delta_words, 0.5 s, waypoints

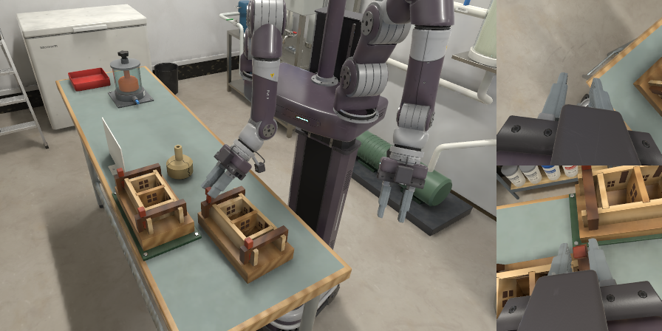R -81 642 785, -62 67 -41, -56 0 83, 28. L 345 565 620, -15 89 -44, -95 0 32, 34. Base. Camera 782, 2 58 81, 100 -3 0

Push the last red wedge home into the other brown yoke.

R left 1 up 25 near 1 tipaway 4 cw 10 tipright 5 L right 0 tipaway 0 B500500500
